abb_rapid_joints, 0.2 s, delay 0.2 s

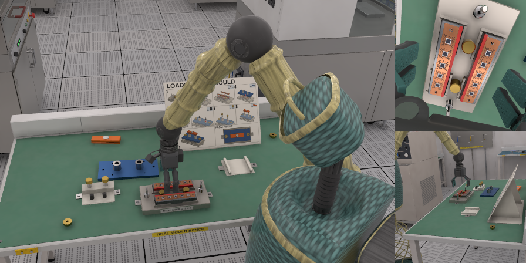R joints 148 -13 7 115 15 -31 -54, 650 -86 98, 0 1 -100, 81 -59 -1, 112. Torso joints 614. Base. Camera -223 731 1122, 56 -61 -56, -73 -69 3
MoveAbsJ [147.7,-12.8,6.9,115.5,14.5,-31.4,-53.7], vmax, fine, tool0;
g_MoveTo 112.0;
Set_torso [614.5];
Set_base [0.0,0.0,0.0];

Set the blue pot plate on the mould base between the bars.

MoveAbsJ [140.7,-13.4,2.9,101.5,14.3,-39.1,-53.1], vmax, fine, tool0;
Set_torso [613.6];
